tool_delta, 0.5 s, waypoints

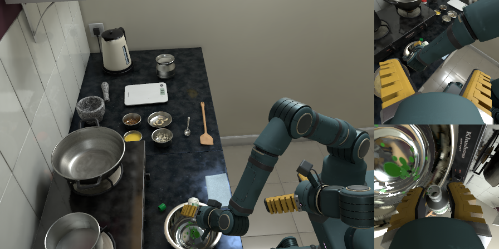R 1 974 628, -60 60 54, -70 -71 0, 35. L 226 684 505, -53 58 63, 78 3 62, 87. Camera 1073, -1 67 74, 100 2 0

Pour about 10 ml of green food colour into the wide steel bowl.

R496506496507512510495 L500500500500500500501
